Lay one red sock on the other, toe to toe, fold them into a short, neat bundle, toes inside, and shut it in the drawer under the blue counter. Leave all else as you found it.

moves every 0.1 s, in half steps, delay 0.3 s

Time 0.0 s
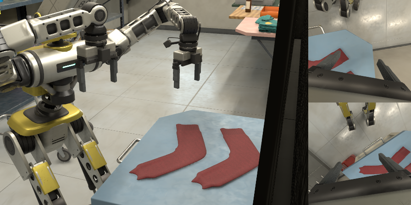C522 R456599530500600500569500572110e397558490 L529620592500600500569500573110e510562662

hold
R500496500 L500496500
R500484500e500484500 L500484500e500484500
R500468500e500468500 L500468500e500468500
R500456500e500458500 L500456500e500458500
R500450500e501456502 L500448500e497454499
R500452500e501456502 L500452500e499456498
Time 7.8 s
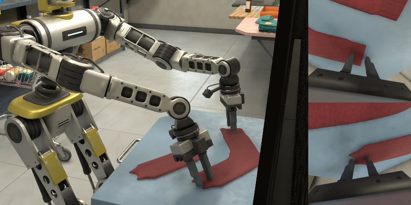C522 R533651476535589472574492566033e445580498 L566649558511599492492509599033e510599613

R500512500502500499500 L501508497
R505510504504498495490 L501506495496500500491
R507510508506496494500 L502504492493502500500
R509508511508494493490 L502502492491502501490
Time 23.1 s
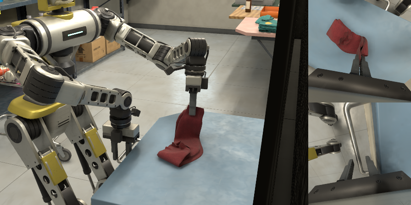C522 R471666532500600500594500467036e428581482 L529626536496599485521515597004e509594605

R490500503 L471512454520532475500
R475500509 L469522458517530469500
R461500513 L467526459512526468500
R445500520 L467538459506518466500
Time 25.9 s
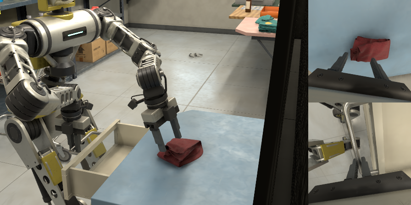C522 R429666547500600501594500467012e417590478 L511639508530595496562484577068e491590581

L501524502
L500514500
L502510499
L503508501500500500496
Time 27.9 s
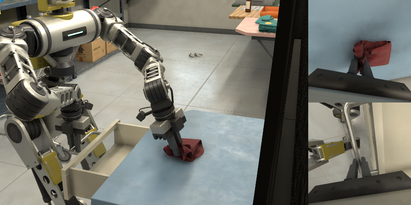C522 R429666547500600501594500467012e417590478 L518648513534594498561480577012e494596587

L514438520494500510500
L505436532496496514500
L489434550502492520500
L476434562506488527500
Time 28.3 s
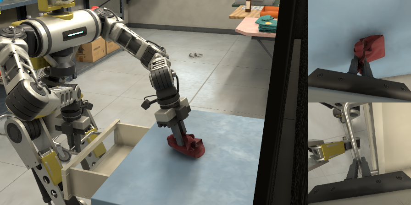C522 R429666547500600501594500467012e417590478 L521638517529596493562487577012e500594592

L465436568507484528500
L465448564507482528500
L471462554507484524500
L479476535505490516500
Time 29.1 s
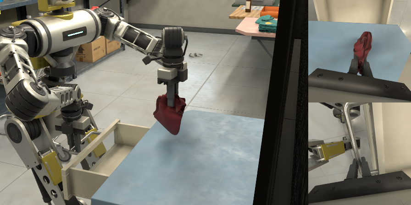C522 R429666547500600501594500467012e417590478 L512618538501600500551500586011e508593603

Le505490504
hold
hold
hold
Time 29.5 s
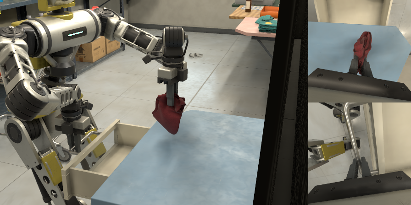C522 R429666547500600501594500467012e417590478 L512618538499600500551500586011e509592604

hold
hold
hold
hold
L481498515498494497500e508502514
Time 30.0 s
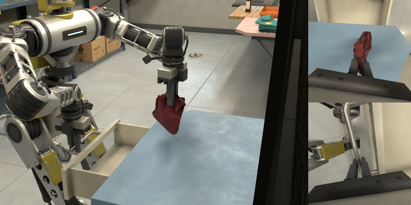C522 R429666547500600501594500467012e417590478 L512618538500600500551500586011e509591604

L460494535497488495500e517502534
L438490556496482493500e523496549
L419490572498478492500e524492553
L414490579498480492500e522484550
L419494576500484496500e520474544
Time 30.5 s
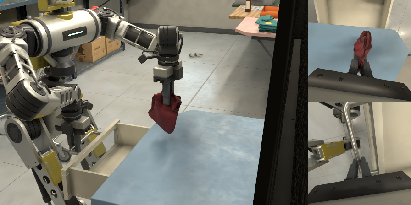C522 R429666547500600501594500467012e417590478 L508617542502600499547500588011e511592608

R495498496498500501500 L431506565e519466537
L442522556501496502500e514470533
L453540547e511478531
L464554537e508482526
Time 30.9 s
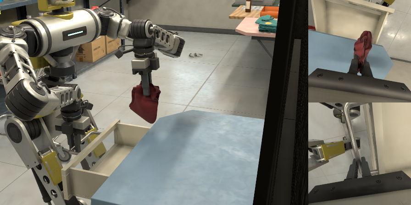C522 R429666547500600501594500467012e417590478 L491616558509600497534500594011e516588619

L479564524e503496521
L491572512e498516517
L497584506500500500500
L499588505
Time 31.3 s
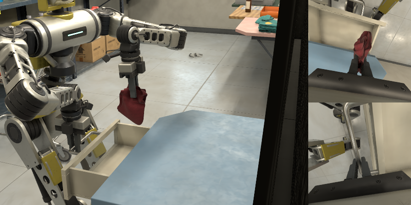C522 R429666547500600501594500467012e417590478 L480624568508600497533500594011e518583626

L499582503
L499574498
L497562490502500499500
L493552483503500498500
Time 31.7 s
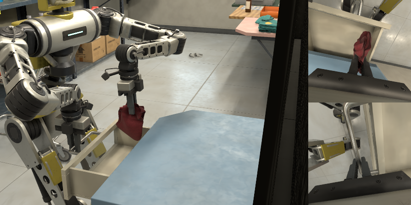C522 R429666547500600501594500467012e417590478 L479642570508600497533500594011e517590629

L491550475503498498500
L489550469503498498500
L486548464503500498500
L486546460503500498500
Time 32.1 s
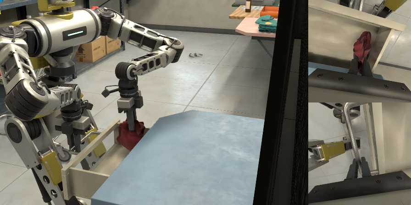C522 R429666547500600501594500467012e417590478 L478656568509600499533498594011e515597628

L484544456506498499500
L483542454506498499500
L483536459503500498500
L487530466502500499500
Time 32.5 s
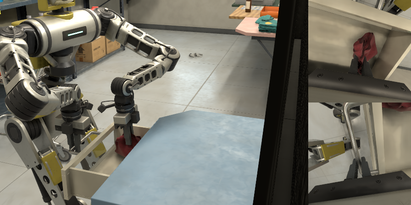C522 R429666547500600501594500467012e417590478 L476667561510599502533495594011e510603619

L492520474
L494512482499500498513
L495504487
L493500488502498499512
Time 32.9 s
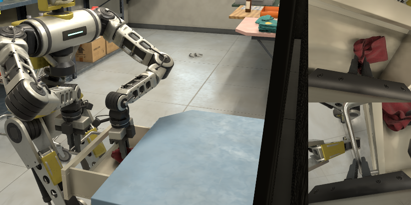C522 R429666547500600501594500467012e417590478 L472675552511599506532491594011e503608609

L492492486502498499500
L491482484501498497506
L493464488499500498500
L493448495496500500503
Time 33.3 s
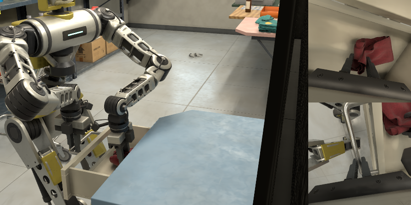C522 R428666547500600501594500466012e417590478 L472677549510599505533492594036e502608607

L494434501496498500500
L498426508496498500504
L509418532494500501500e536464530
L522416559496500500500
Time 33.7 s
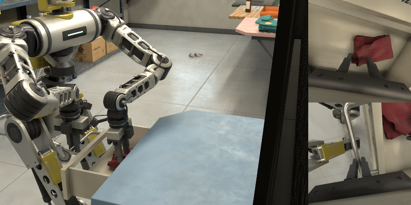C522 R428666547502600501594499466012e417590478 L471671547510599503533494594045e503606606

L525426568496500500500
L521442561
L515468538
hold
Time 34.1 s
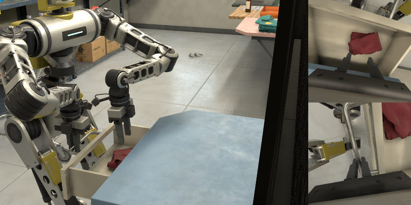C522 R428666547500600501594500467012e417590478 L473653553509600498533499594049e510599613

hold
L500500500
R503500494 L502498503500500500503
R516498488 L508490518501500502500
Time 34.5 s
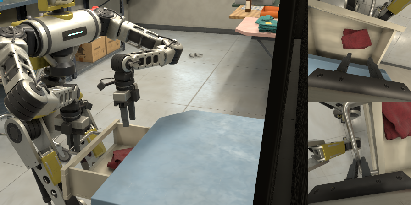C522 R428666547500600501594500467012e417590478 L476646562509600497533500594049e514596621

R536500482 L517480538502500503503
R560500472 L531468565501500506500
R580500466 L540460585502500508504
R587500464e523470503 L543454595502500508500e509458617
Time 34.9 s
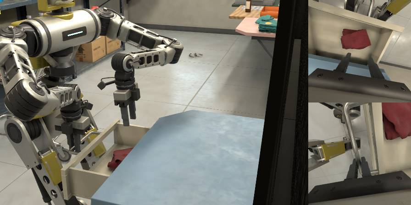C522 R430666546500600502594501467012e417589478 L477644565508600498533500594055e515595626

R584500466 L541456592504502507500e501454615
R577500470 L533464573503502505500
R571500471 L522476550503500505500
R567500473 L512488525
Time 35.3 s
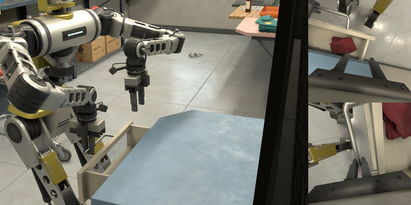C522 R446666541499600501594502467012e421583479 L485635583503600499533500594059e517587651

R564500475
R557500479
R546500483 L500500500
R532500488
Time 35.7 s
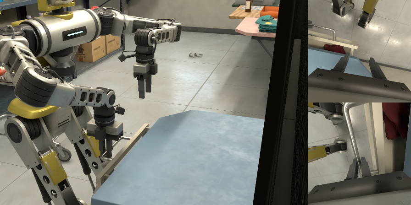C522 R459666536499600501594502467012e424582480 L489631593500600500533500594059e516584659

R523500492
R515500494
R511500496
R510500497
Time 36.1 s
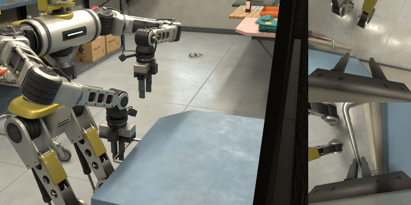C522 R468666533499600501594501467012e427581481 L489631593500600500533500594059e516584659

hold
R505500497
R505500497
R508500498
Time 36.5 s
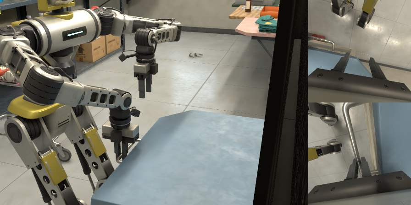C522 R471666532499600501594501467012e428581482 L489630593500600500533500594059e516583659

hold
R510500497
R510500497499500498524
hold
R498502501
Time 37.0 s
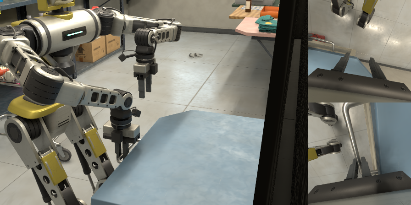C522 R471666531499600500594501467012e428581482 L489630593500600500533500594059e516583659

R492498502
R492490502
R495472503
R498456501
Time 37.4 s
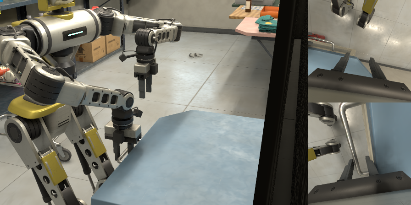C522 R472666531500600500594500467036e428581482 L490631593500600500533500594059e516584659

R500442500e495462491
R498434497500498500507
R483432482500490500500
R465434463501482502511
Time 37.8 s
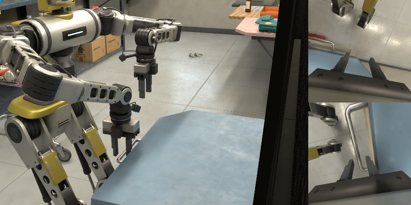C522 R471660531500600500594500467036e427578481 L490631593500600500533500594059e516584659

R447436440501472502500
R437438430500464500506
R442452439500468500500
R455468454501476502500
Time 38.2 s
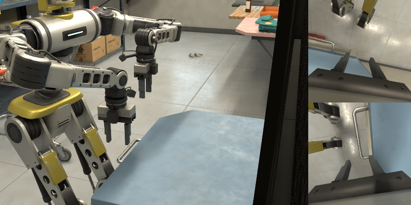C522 R467646527500600500596500473054e420569477 L490631593500600500533500594059e516584659

R476484475499486503500
R493496492498496501500
hold
hold
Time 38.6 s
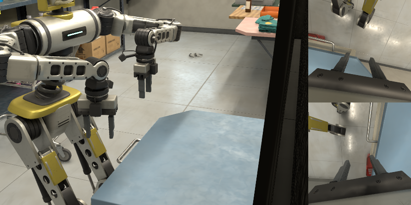C522 R455635514500600501600500496060e400564470 L489631593500600500533500594059e516584659

hold
hold
hold
hold
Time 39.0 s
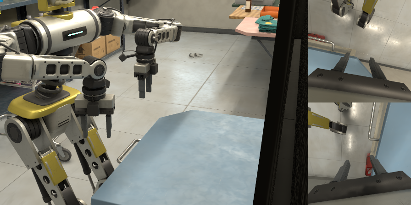C522 R455634513500600500600500498060e399564470 L490631593500600500533500594059e516584659

hold
hold
hold
hold
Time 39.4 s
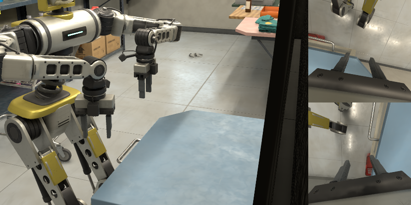C522 R455634513500600500600500498060e399564470 L490631593500600500533500594059e516584659

hold
hold
hold
hold
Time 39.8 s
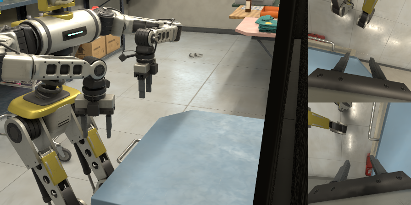C522 R455634513500600500600500498060e399564470 L490631593500600500533500594059e516584659

done
